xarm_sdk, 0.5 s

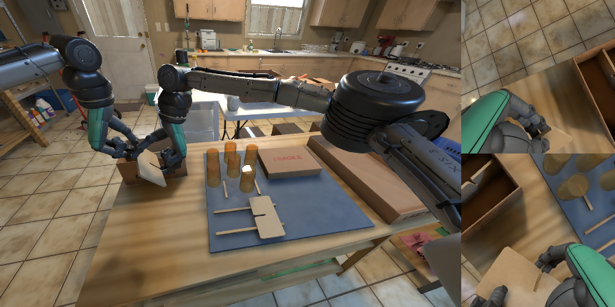R 528 92 200, -21 78 -59, 15 -57 -81, 71, tips 14 4 124, 23 90 125, 7 90 126, -10 43 56, -22 41 51. L 565 127 224, 16 -57 -80, 20 -78 59, 1, tips 15 -40 125, 24 -56 126, 6 -56 126, -10 -40 63, -21 -39 57. Base. Head -14 28. Camera 163 -22 489, 76 -21 -61, -23 -97 4
right.set_servo_cartesian([528.2, 91.8, 200.3, -125.8, 0.0, 14.8])
right.set_gripper_position(626)
right.move_thumb(14.5, 4.3, 124.2)
right.move_index(23.4, 89.8, 125.2)
right.move_middle(6.6, 90.2, 125.6)
right.move_ring(-9.9, 43.3, 55.5)
right.move_little(-22.0, 41.5, 50.7)
left.set_servo_cartesian([565.5, 127.4, 223.8, 143.5, -0.6, 15.0])
left.set_gripper_position(11)
left.move_thumb(14.8, -39.5, 125.2)
left.move_index(23.9, -55.9, 126.1)
left.move_middle(6.2, -55.7, 125.9)
left.move_ring(-9.7, -40.5, 63.1)
left.move_little(-20.9, -39.3, 57.0)
base.move(0.0, 0.0, 0.0)
head.move(-13.7, 28.2)

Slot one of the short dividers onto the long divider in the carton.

right.set_servo_cartesian([528.2, 91.8, 200.4, -125.8, -0.1, 14.8])
right.set_gripper_position(680)
right.move_thumb(14.4, 0.8, 124.1)
right.move_index(23.5, 93.7, 125.1)
right.move_middle(6.6, 93.8, 125.6)
right.move_ring(-10.1, 43.5, 55.4)
right.move_little(-21.5, 41.5, 51.0)
left.set_servo_cartesian([565.5, 127.3, 223.7, 143.5, -0.6, 15.0])
left.set_gripper_position(0)
left.move_thumb(15.6, -47.0, 123.0)
left.move_index(23.0, -52.6, 125.0)
left.move_middle(5.9, -53.3, 125.0)
left.move_ring(-9.7, -41.5, 60.6)
left.move_little(-20.9, -40.2, 54.7)
